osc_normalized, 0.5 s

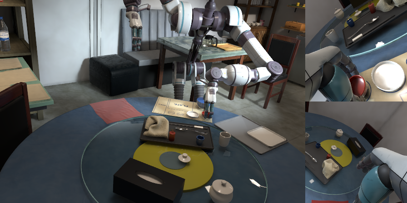R 529 -560 442, 0 0 -100, 100 0 0, 119, tips 21 -14 152, 30 130 154, 6 130 155. L 585 -88 37, 0 0 -100, -98 20 0, 53, tips 21 -19 153, 30 -93 155, 6 -93 155. Base. Camera 1977 -734 794, -88 19 -43, 16 98 9

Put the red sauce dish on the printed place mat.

[0.000, 0.000, 0.000, 0.000, 0.000, 0.000, -1.00, 0.000, 0.000, 0.000, 0.000, 0.000, 0.000, 0.000, 0.000, 0.000, -0.020, -0.006, -0.040, 0.000, 0.000, 0.000, 0.35, -0.006, 0.072, 0.009, -0.002, -0.037, 0.002, 0.001, -0.020, 0.005, 0.000, 0.000, 0.000]
